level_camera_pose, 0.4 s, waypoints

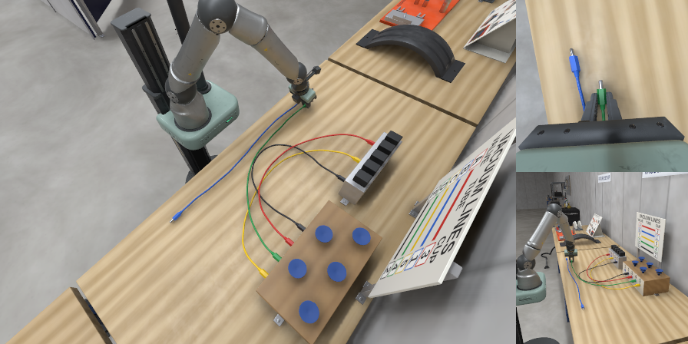R 169 806 818, 29 92 25, 66 0 -76, 16. Base. Camera 822, -5 86 51, 100 6 0
R542702455529592525566500424016 B500500500

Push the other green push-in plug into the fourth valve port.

R544687446533592519549500413000
